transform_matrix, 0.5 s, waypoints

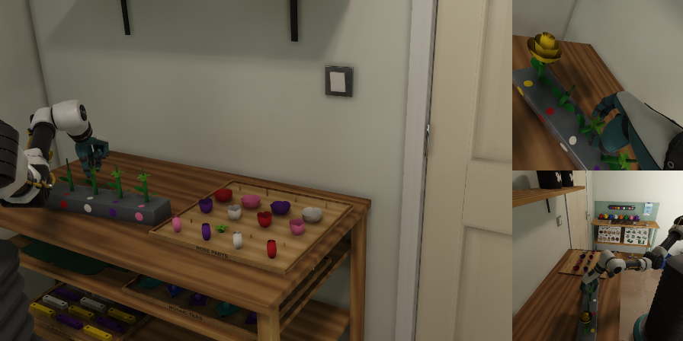R 698 -102 129, 0 0 -100, 100 -6 0, 31, tips 15 24 124, 24 70 126, 6 70 126, -10 41 63, -21 39 58. Base. Camera -790 -646 693, 93 4 -37, 2 -100 -5
matrix: 0.064 0.998 0.000 0.698 0.998 -0.064 -0.001 -0.102 -0.001 0.000 -1.000 0.129; gripper: 0.031; thumb: 0.015 0.024 0.124; index: 0.024 0.070 0.126; middle: 0.006 0.070 0.126; ring: -0.010 0.041 0.063; little: -0.021 0.039 0.058
base: 0.000 0.000 0.000

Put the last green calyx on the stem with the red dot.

matrix: 0.065 0.998 0.000 0.697 0.998 -0.065 -0.001 -0.102 -0.001 0.000 -1.000 0.161; gripper: 0.030; ring: -0.010 0.040 0.066; little: -0.021 0.039 0.059
